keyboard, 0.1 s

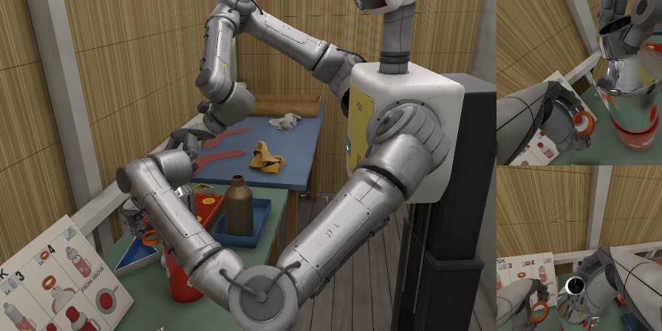R -202 400 919, -36 85 -39, -73 1 69, 34, tips 14 24 134, 26 75 135, 7 74 135, -11 46 60. L -252 521 820, 5 99 9, 90 -1 -43, 45, tips 13 -18 134, 26 -79 135, 7 -79 135, -11 -47 60. Base. Camera 773, -2 39 92, 100 4 0

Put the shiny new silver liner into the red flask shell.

R> f17 x15 L> x15
